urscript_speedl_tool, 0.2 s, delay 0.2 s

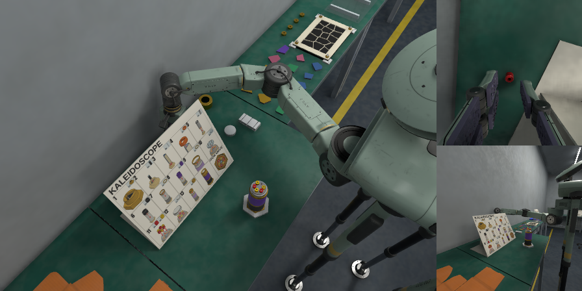R -199 1045 691, -7 98 -16, 93 0 -38, 28. Base. Camera 1088, -2 85 52, 100 3 0

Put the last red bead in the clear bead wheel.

speedl(in_tool([0.005, 0.001, 0.028, 0.00, 0.00, 0.00]), a=5)
rq_move(196)
set_base([0.000, 0.000, 0.00])
